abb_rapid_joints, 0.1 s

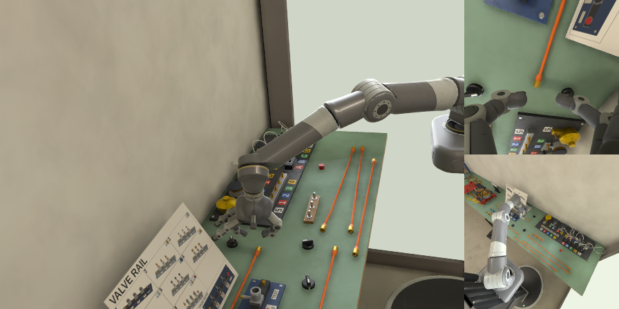R joints -42 72 -13 44 -20 76 5, 694 414 98, 13 -15 -98, 97 21 10, 44, tips 0 -35 157, 30 124 157, 0 32 160, -30 124 157. Torso joints 878. Base. Camera 272 1548 1019, 33 -82 -46, -94 -32 -12
MoveAbsJ [-42.1,71.7,-12.9,44.0,-20.3,75.7,4.9], vmax, fine, tool0;
g_MoveTo 43.8;
Set_thumb [0.0,-34.7,157.4];
Set_index [30.3,124.3,157.1];
Set_middle [0.0,32.4,160.5];
Set_ring [-30.3,124.3,157.1];
Set_torso [878.3];
Set_base [0.0,0.0,0.0];

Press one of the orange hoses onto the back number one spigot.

MoveAbsJ [-41.8,73.0,-12.7,43.5,-20.1,74.5,4.8], vmax, fine, tool0;
g_MoveTo 33.8;
Set_thumb [0.0,-28.8,158.4];
Set_index [30.3,124.5,156.9];
Set_middle [0.0,27.4,160.5];
